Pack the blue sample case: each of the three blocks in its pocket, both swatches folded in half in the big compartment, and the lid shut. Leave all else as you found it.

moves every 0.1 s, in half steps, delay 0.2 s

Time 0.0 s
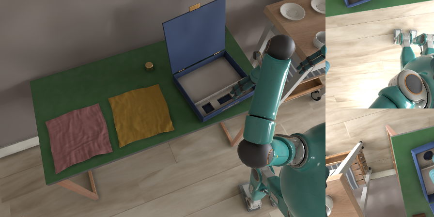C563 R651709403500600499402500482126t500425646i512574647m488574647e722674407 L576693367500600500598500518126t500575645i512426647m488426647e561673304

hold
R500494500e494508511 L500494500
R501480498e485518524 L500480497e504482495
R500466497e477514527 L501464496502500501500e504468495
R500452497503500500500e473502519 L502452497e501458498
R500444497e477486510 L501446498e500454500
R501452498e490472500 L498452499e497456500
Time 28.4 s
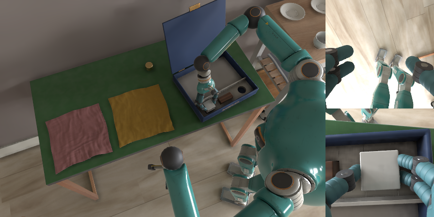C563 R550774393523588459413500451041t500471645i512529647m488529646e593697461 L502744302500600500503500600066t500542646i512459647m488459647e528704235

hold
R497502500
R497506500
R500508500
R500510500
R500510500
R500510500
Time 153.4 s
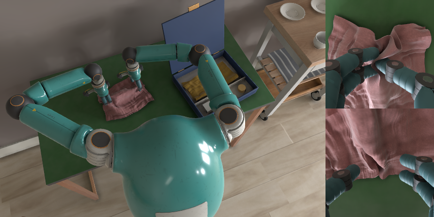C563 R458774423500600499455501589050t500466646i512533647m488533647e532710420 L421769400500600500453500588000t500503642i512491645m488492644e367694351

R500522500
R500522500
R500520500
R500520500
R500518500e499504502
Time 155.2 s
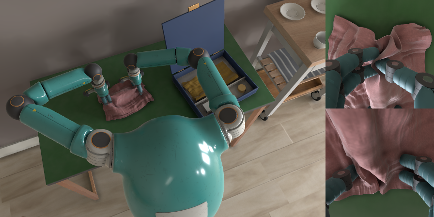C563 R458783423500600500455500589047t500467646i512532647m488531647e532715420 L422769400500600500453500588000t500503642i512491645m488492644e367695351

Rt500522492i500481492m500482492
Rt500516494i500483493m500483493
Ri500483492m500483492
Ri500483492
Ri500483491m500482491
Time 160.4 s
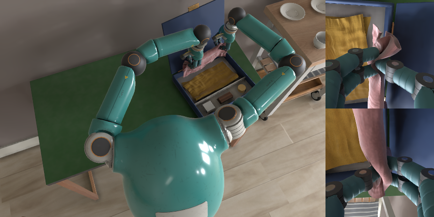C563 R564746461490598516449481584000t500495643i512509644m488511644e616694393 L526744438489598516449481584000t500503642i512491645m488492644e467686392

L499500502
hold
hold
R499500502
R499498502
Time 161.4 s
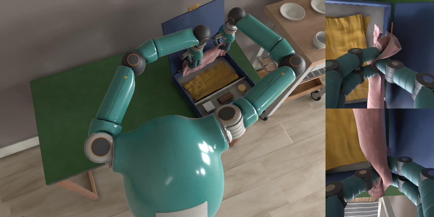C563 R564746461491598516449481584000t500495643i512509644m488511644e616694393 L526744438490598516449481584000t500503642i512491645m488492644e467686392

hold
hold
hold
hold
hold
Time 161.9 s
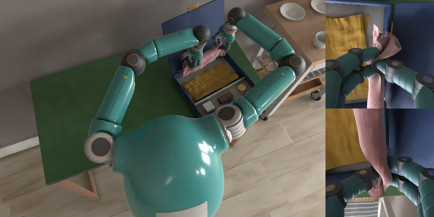C563 R564746461491598516449481584000t500495643i512509644m488511644e616694393 L526744438490598516449481584000t500503642i512491645m488492644e467686392

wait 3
R500528500 L500526500
R502556497500500503500 L502550497501500498500
R510566483 L512564481
R521562466503500502500 L519562464504500501500
R530554450506500502500 L529554449505500504500
R536546442505500504500 L533546443505500504500
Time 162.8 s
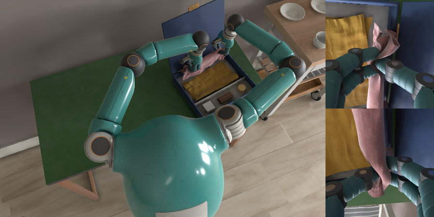C563 R565757459489598517449480584000t500495643i512509644m488511644e620696389 L528755435490598517449481584000t500503642i512491645m488492644e466692393

R535542441505500504500 L536542439503500502500
R533542443503500502500 L532542441503500502500
R530538450503500502500 L527536448503500502500
R526530459 L524530458
R513516477502500501500 L514516478502500501500
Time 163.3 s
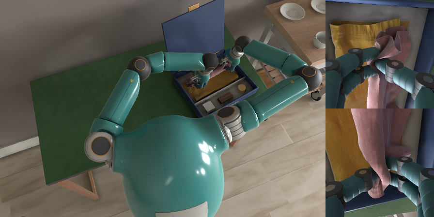C563 R574768445487597521450475583000t500495642i512509644m488511644e626691377 L536766422488597521450476583000t500503642i512491645m488492644e472695392

R503506492 L503506492
hold
hold
hold
hold
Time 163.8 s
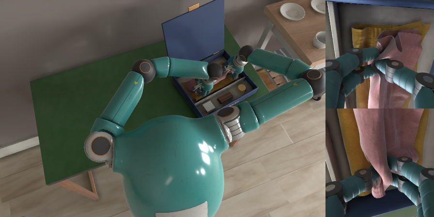C563 R577773439486596522450474583000t500495642i512509644m488511644e628688371 L539771416487597522450474583000t500503642i512491645m488492644e475696390

R502500501
R503500502
hold
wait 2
R502498497497500498500t500520488i500485493m500483493 L502498497498500499500t500481488i500517492m500516492
R505496494495500496500t500507496i500494498m500493498 L505496494495500496500t500494496i500506497m500505497
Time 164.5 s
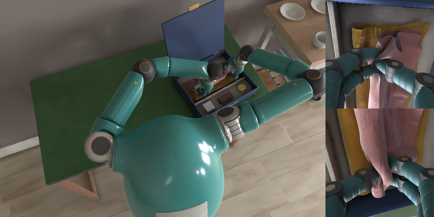C563 R577773439486596522450474583000t500495642i512509644m488511644e628688371 L539771416487597522450474583000t500503642i512491645m488492644e475696390

R506488492494500495500t500491501i500506501m500504501 L504486491494500495500t500511502i500494501m500493501
R504478491492500494500t500485503i500510502m500508502 L504476491491500496500t500517503i500490502m500489502
R502472497488500493500t500484503i500510502m500509502 L501472498488500493500t500518504i500488503m500488503
R498474503485500494500t500490502i500506502m500506501 L497478508486500492500t500510502i500493502m500493502
R493498510486500492500t500497501i500502501m500502501 L493502512488500493500t500503501
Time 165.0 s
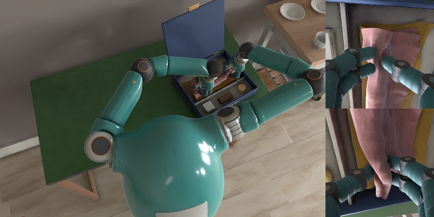C563 R579768438491598515449482584018t500482645i512517646m488517646e628688372 L540766414491598515449483584017t500518645i512483646m488484646e473695391

R490524513490500493500 L492522514492500494500
R494536508495500496500t500501500 L496536509495500496500t500499500
R500538503497500498500 L500538503497500498500
R500536500497500498500 L501536498497500498500
R500532500 L500530500
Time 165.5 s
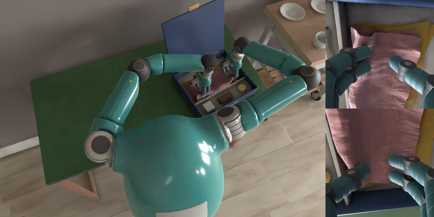C563 R577772440496600508449491585023t500479646i512519647m488519647e626693379 L539771416496600508449491585022t500520646i512481647m488481647e470699393

R500520500 L499520502498500499500
hold
R500500500
hold
R500496500t500496500i500504500m500504500 L500496500
R500474500t500488500i500512500m500512500 L500474500
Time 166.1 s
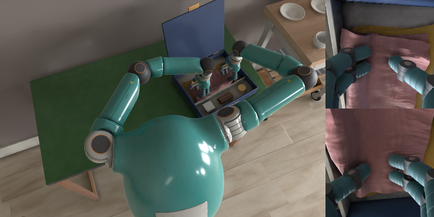C563 R578778439497600506449493585023t500479646i512519647m488519647e625696381 L539776416497600506449493586022t500520646i512481647m488481647e470703393

R499444502t500487500i500513500m500513500 L497448498
R495412504499500502500 L484420491
R486390509 L466406479
R471382521504500505500e492476504 L435422463
R456386532510498513500 L407452447499500502500
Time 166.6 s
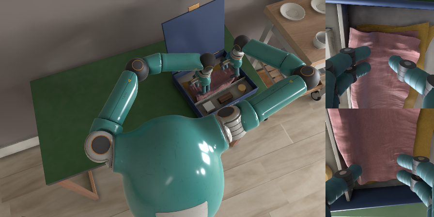C563 R577767440496600506449493585047t500467646i512531647m488531647e625693379 L538766415497600506449493586022t500520646i512481647m488481647e468697394

R446392542512498517500 L393472439
R442398547512498517500 L393478436
R438398549514498515500 L394482437
R438398549514498515500 L399484441e407474487
R438400549514498515500 L421490452
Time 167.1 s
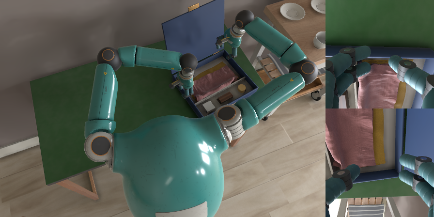C563 R565736449485598514449480584050t500466646i512533647m488533647e622689384 L514752401497600507449493586022t500520646i512481647m488481647e442685396

R438400549514498515500 L447494467
R440402550512498517500 L472498484
R440400550512498517500
R439402547514498515500e441470541 L500500500
R445408543513498512500
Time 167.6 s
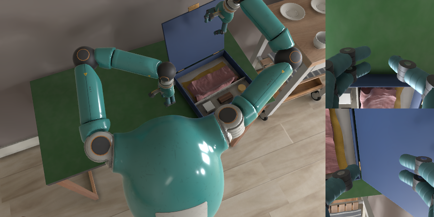C563 R548708463470592525452463579050t500466646i512533647m488533647e610687399 L496749390497600507449493586022t500520646i512481647m488481647e424680393

R456426535512498511500
R469450524508500509500
R485474514
R495492504502500501500
R500500500
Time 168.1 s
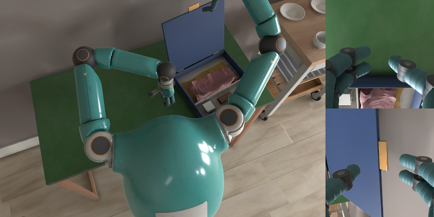C563 R533685474459585534456449574050t500466646i512533647m488533647e594680408 L496749390497600506449493586022t500520646i512481647m488481647e424680393

hold
R500502503
R491512516
R481526528
R480544533
R482556527502500501500
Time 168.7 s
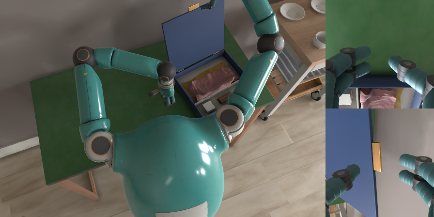C563 R532685475459585534456449574050t500466646i512533647m488533647e594680408 L496749390497600506449493586022t500520646i512481647m488481647e424680393

R494562511
R505558494
R510550487
R509542484
R513520477499498502500e529502482
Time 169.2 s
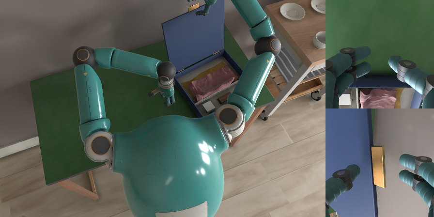C563 R530701480459584535456448574050t500466646i512533647m488533647e597689409 L496749390497600506449493586022t500520646i512481647m488481647e424681393

R520498467496496505500
R529488452496494509500
R539490439494492511500
R546490429493490512500
R548494423492490514500
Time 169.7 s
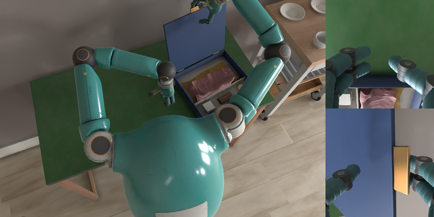C563 R534704472455583532456448573050t500466646i512533647m488533647e605689403 L496749390497600506449493586022t500520646i512481647m488481647e424680393

R548500421492490514500
R548508421493490512500
R549516422493490512500
R548522423492490514500
R545528424492490514500e525452391
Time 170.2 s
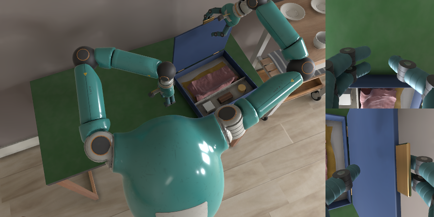C563 R548704449442578522456447573050t500466646i512533647m488533647e625686377 L496749390497600506449493586022t500520646i512481647m488481647e424680393

R545534424490490513500e513454397
R546540427492490514500
R545548431493490512500
R541554436496492509500e501488433
R538560436495494506500e506508439
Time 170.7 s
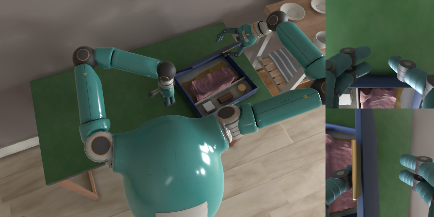C563 R561713428431571511457447573051t500465646i512533647m488533647e628674349 L496749390497600506449493586022t500520646i512481647m488481647e424680393

R537562438498494506500e509524442
R537566438501494508500t500502500e512534441
R535572441501496508500e508532446
R533578447502496507500t500502499e503520460
R527584455502496507500
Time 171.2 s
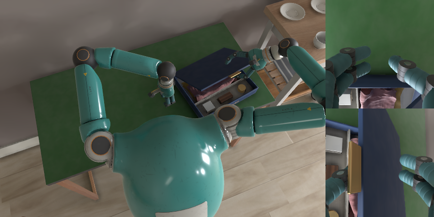C563 R571728412425566507457444571051t500465646i512533647m488533647e630678336 L496749390497600506449493586022t500520646i512481647m488481647e424681393

R523586463502496507500
R520586470502498504500
R514580478504500501500
R509566484
R506556492503498500500t500501500
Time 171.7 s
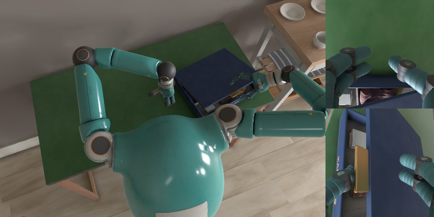C563 R578753400420560507460439568050t500466645i512533647m488533647e631683330 L496749390497600506449493586022t500520646i512481647m488481647e424680393

R502546497
R501536498502500501500
R501526498
R500518500
R500512500501500498500
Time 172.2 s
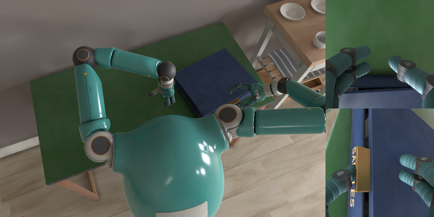C563 R579766398420559508460437567050t500466645i512533647m488533647e633685335 L496749390497600506449493586022t500520646i512481647m488481647e424680393

R500512500
R500510500502500501500
R499508502
R499510502
R500510500t500501501
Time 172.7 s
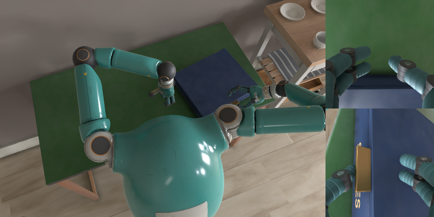C563 R579769398420559509460436566050t500466645i512533647m488533647e633686336 L496749390497600506449493586022t500520646i512481647m488481647e424680393

R500510500
R500510500t500499500
hold
R500502500
hold
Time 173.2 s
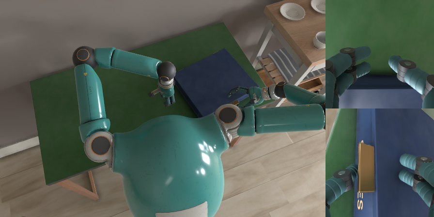C563 R579772398420559509460436566050t500466646i512533647m488533647e633687338 L496749390497600506449493586022t500520646i512481647m488481647e424680393

R500500500
R504500501502500501500
R519496502
R536494502
R549490505
R557482508
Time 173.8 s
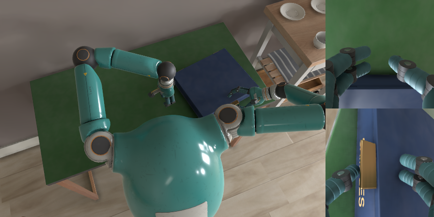C563 R581772398419558509461435565050t500466645i512533647m488533647e633687338 L496749390497600506449493586022t500520646i512481647m488481647e424680393

R561466519
R565450530
R568440536
R564440538
R550452530
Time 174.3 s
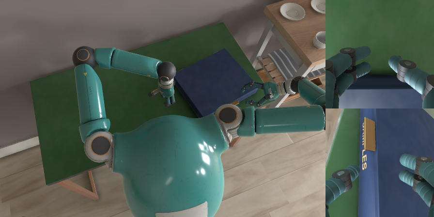C563 R597764402419558509461435565050t500466645i512533647m488533647e633686337 L496749390497600506449493586022t500520646i512481647m488481647e424680393

R534466521
R517482510
hold
hold
hold
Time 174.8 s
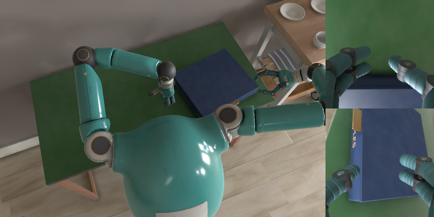C563 R608753410419558509461436565050t500466645i512533647m488533647e633686341 L496749390497600506449493586022t500520646i512481647m488481647e424680393

R500500500
hold
hold
hold
hold
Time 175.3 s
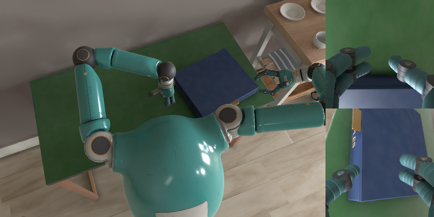C563 R608753410419558509461435565050t500466645i512533647m488533647e633686341 L496749390497600506449493586022t500520646i512481647m488481647e424680393

hold
hold
hold
hold
hold
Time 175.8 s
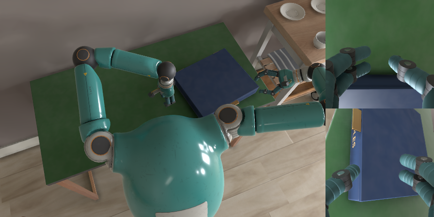C563 R608753410419558509461435565050t500466645i512533647m488533647e633686341 L496749390497600506449493586022t500520646i512481647m488481647e424680393

done
